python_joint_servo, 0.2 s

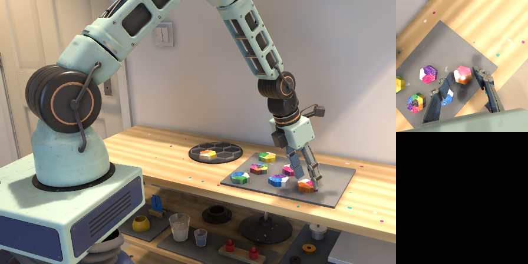R joints 31 46 -3 103 -5 10 13, 522 -338 46, 28 -24 -93, -65 -76 0, 64. Torso joints 406. Camera -522 -522 531, 85 41 -32, 42 -91 -5
arm.servo_j([0.547, 0.801, -0.044, 1.789, -0.089, 0.181, 0.221])
arm.gripper.move(0.064)
torso.move(0.406)

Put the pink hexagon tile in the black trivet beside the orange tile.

arm.servo_j([0.546, 0.813, -0.046, 1.789, -0.088, 0.168, 0.221])
